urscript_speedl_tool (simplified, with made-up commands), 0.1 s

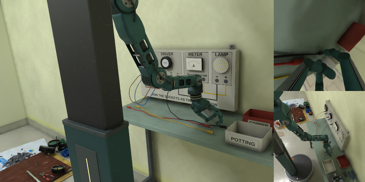R 359 497 1076, 59 70 -41, 57 -72 -40, 32, tips 0 30 106, 19 11 153, -19 11 152. Base. Camera 1357, -2 26 96, 100 9 0

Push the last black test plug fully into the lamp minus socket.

speedl(in_tool([-0.005, 0.052, -0.072, 0.00, 0.00, 0.00]), a=5)
rq_move(199)
set_thumb([0.000, 0.000, 0.000])
set_index([0.000, 0.000, 0.000])
set_middle([0.000, 0.000, 0.000])
set_base([0.000, 0.000, 0.00])
